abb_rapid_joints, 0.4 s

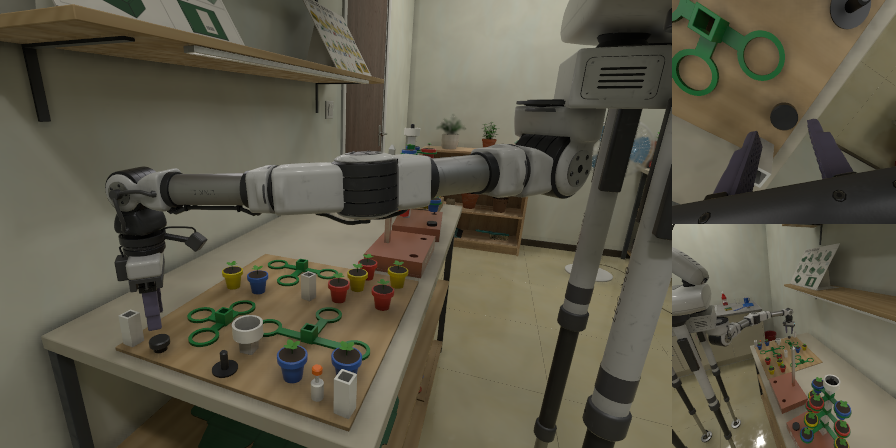R joints -51 88 94 42 88 87 144, 844 344 81, -1 0 -100, -70 71 1, 48. Torso joints 638. Base. Camera 329 758 434, 37 -88 -30, -92 -39 1
MoveAbsJ [-50.7,88.5,93.8,42.4,88.4,86.6,143.5], vmax, fine, tool0;
g_MoveTo 48.0;
Set_torso [638.4];
Set_base [0.0,0.0,0.0];

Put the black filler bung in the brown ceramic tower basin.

MoveAbsJ [-49.7,84.8,95.2,40.1,89.7,82.9,144.6], vmax, fine, tool0;
Set_base [-0.2,-0.2,0.0];
